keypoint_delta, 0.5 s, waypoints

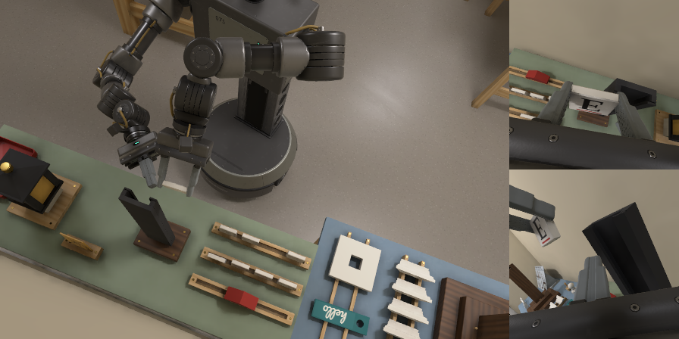R -191 870 350, 37 -3 -93, -88 31 -36, 0. L -118 782 307, -22 71 -67, -96 -4 28, 57. Base. Camera 1227, 7 91 41, 100 -7 0

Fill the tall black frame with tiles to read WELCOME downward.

R500500500 L434518539493463475471458470 B500500500
